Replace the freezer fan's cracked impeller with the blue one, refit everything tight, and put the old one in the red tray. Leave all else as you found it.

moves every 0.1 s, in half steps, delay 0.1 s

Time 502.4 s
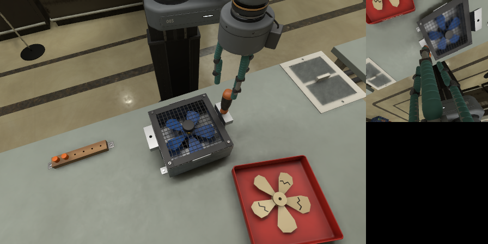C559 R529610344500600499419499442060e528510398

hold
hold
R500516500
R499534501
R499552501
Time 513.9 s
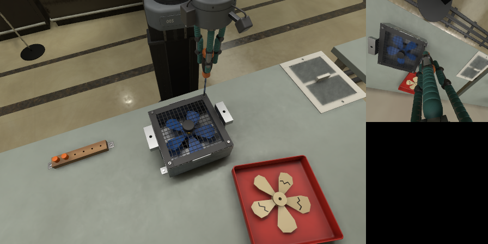C559 R514609364500600500484500599033e524503413

R500498503500382500500
R500498503500382500500
R499500501500382500500
R497500503501380501500
R497500503501380501500
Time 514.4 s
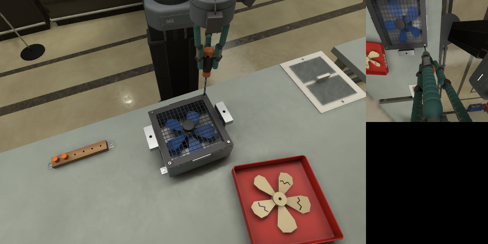C559 R514609365500600500405500531033e523503413

R499500501500382500500e502502504
R497500500500382500500
R496500502500382500500
R497500500500382500500
R497500497501382501500
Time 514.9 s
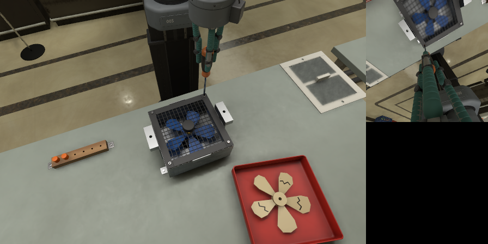C559 R513609365500600500429500430033e523503414

R497500497501382501500
R499504499500382500500
R499506499500396500500
R500504500500478500500
R501504501500568500500
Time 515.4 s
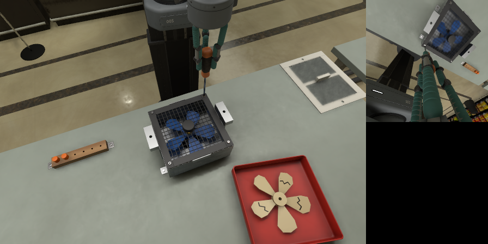C559 R513610365500600500518500402033e523502412

R501504501500612500500
R503502503500618500500
R503502500500620500500
R503502500500620500500
R503502500500620500500
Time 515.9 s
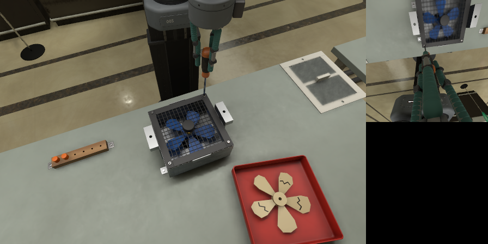C559 R514610365499600500427500432033e523502413

R503502500500620500500e504508501
R501502499499620499500
R503502500499620499500
R501502499500618500500
R501502496500618500500
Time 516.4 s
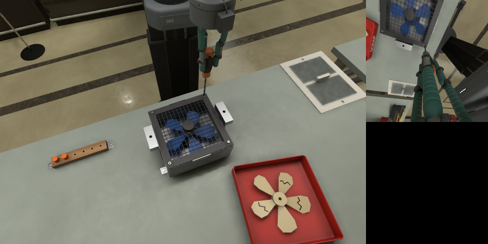C559 R514610365500600500406500535033e524503413

R501502496500618500500
R500502497500618500500
R500502497500618500500
R499502499500620500500
R499502499500620500500
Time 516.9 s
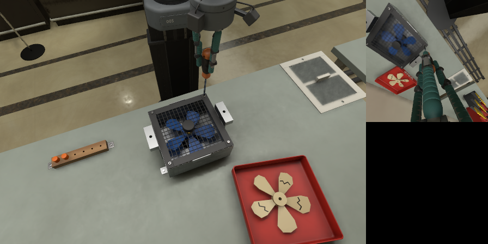C559 R514610364500600500487499599033e524504412

R497502497500620500500
R497502497500618500500
R499502499500618500500
R497502500500618500500
R497502500500618500500
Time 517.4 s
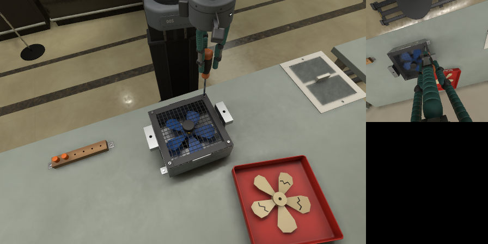C559 R514610364500600500583500556033e523504412

R497502500500620500500
R497502500500612500500
R499502501500570500500
R500502500500526500500
hold
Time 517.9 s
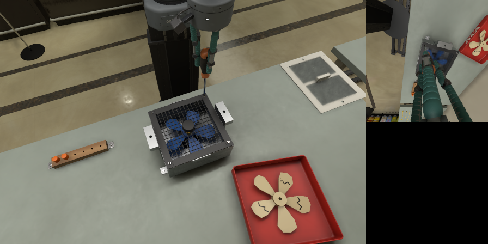C559 R513610364500600500597500474033e523503413

hold
R499500499
R500496500500490500500
R501496499500450500500
R501498499500406500500
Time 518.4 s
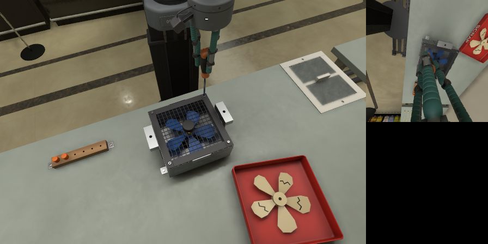C559 R513609364500600500599500488033e523503413

R501500499500386500500e501504501
R501498499499382499500
R503498500500382500500
R504500501500382500500
R503500500500382500500
